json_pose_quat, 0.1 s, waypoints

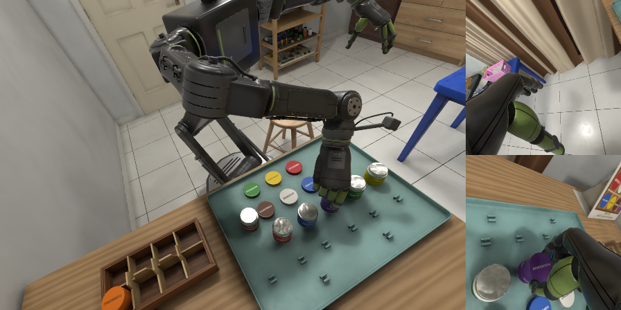R 557 -227 63, -1 1 -100, 40 -92 -1, 29, tips 15 16 124, 15 77 125, 6 43 73, -10 40 65, -22 39 58. L 437 281 208, 0 0 -100, -100 0 0, 96, tips 15 12 123, 21 -106 124, 4 -106 125, -13 -107 122, -28 -104 102. Base. Camera 607 -566 570, -52 45 -73, 77 62 -17
{"right": {"position": [0.557, -0.227, 0.063], "rotation": [0.004, -0.979, -0.202, 0.002], "gripper": 0.029, "thumb": [0.015, 0.016, 0.124], "index": [0.015, 0.077, 0.125], "middle": [0.006, 0.043, 0.073], "ring": [-0.010, 0.040, 0.065], "little": [-0.022, 0.039, 0.058]}, "left": {"position": [0.437, 0.281, 0.208], "rotation": [0.001, 0.707, -0.707, 0.000], "gripper": 0.096, "thumb": [0.015, 0.012, 0.123], "index": [0.021, -0.106, 0.124], "middle": [0.004, -0.106, 0.125], "ring": [-0.013, -0.107, 0.122], "little": [-0.028, -0.104, 0.102]}, "base": [0.000, 0.000, 0.000]}

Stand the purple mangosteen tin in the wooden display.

{"right": {"position": [0.557, -0.228, 0.069], "rotation": [0.002, -0.980, -0.199, 0.001], "gripper": 0.014, "thumb": [0.016, 0.037, 0.120], "index": [0.017, 0.057, 0.121], "middle": [0.006, 0.043, 0.070], "ring": [-0.010, 0.040, 0.062], "little": [-0.021, 0.039, 0.056]}, "left": {"position": [0.437, 0.281, 0.209]}}
